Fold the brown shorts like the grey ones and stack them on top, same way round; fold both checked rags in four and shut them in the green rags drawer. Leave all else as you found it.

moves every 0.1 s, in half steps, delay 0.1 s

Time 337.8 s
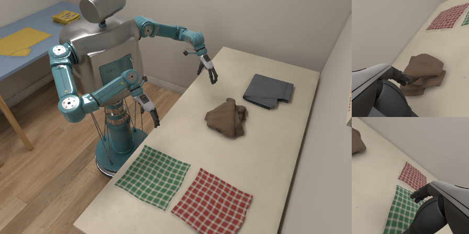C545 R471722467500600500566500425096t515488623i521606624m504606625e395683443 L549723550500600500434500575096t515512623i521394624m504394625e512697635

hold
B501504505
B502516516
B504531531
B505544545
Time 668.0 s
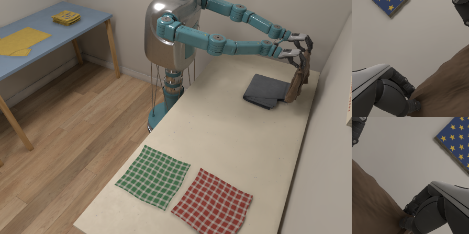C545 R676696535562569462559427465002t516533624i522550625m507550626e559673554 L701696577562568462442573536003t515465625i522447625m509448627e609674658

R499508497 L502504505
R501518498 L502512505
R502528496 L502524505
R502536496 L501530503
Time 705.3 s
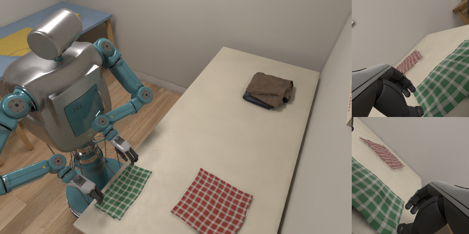C545 R417754380523596485582473449032t515523624i521570625m504570625e333688354 L446754428523596485418527551031t515476624i521430625m504430625e460721506

L501492498
R500498500
hold
hold
R516498499 L516498499
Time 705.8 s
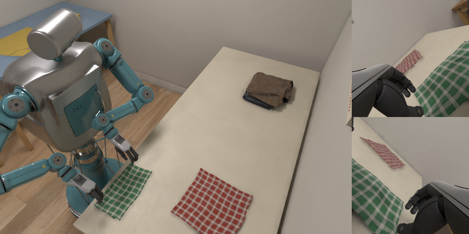C545 R417753380522597486582474449032t515523624i521570625m504570625e333687354 L447753428522597486418526551031t515476624i521430625m504430625e460720505

R535494496 L534494494
R555490495 L553490489
R570488492 L567488489
R576488493 L574488488e533474515
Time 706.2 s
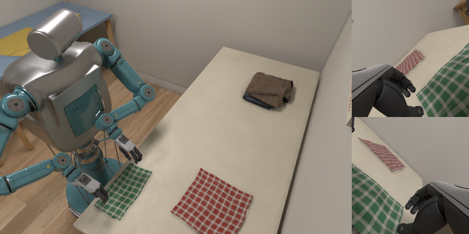C545 R425752379522597486582474449032t515523624i521570625m504570625e341690354 L455751426522597486418526551031t515476624i521430625m504430625e465717508

R578486494e565512497 L572488487e532472512
R578486494e566508500 L572486487e529474513
R578488494e563508503 L575486486e525474512
R576490493e561508506 L575490486e522476510
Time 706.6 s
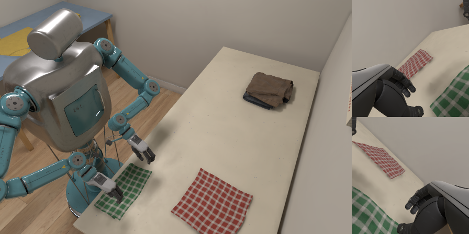C545 R442749377522597486582474449032t515523624i521570625m504570625e355693354 L470749424522597486418526551031t515476624i521430625m504430625e471712510

R576492493e560506508 L574492488e520478509
R576496493 L572496487e517480506
R576498493 L573500485e514482502
R576502493499500497500 L573502485496500498500e513484501
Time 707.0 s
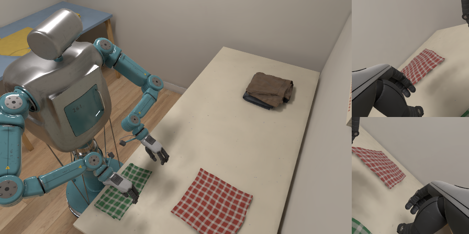C545 R456748376522597486582474449032t515523624i521570625m504570625e365694355 L484747421522597487418526551031t515476624i521430625m504430625e474708511

R575506495498500495500 L571506484495500496500
R573508494496500494500 L571510484496500494500
R573512494496500494500 L571512484498500495500
R576516493496500494500 L572514483496500494500
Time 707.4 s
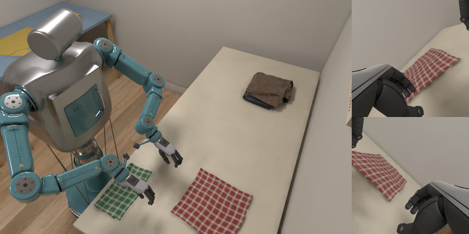C545 R472749375524596485581472449032t515523624i521570625m504570625e377696360 L500749418524596485419529551031t515476624i521430625m504430625e476706511

R576518493496500494500e557508535 L572518483
R573518494496500494500e556506537 L573520485495500496500
R571520493496500494500e554508540 L571520484496500494500
R569524494496500494500 L569522484496500494500
